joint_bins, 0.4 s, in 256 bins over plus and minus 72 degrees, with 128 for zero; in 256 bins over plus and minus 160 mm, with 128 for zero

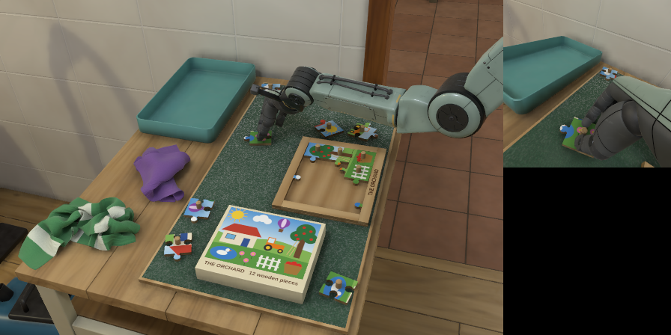R joints -18 24 63 -26 -52 77, 755 172 862, 26 31 -91, 76 -65 -1, 7, tips 20 37 149, 21 73 151, 8 52 89, -13 48 80. Torso joints 760. Camera -191 860 1674, 64 -44 -62, -60 -80 -6

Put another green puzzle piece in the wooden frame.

128 128 127 128 129 128 0 128 131 127 129 125 128 128 128 128 128 128 128 128
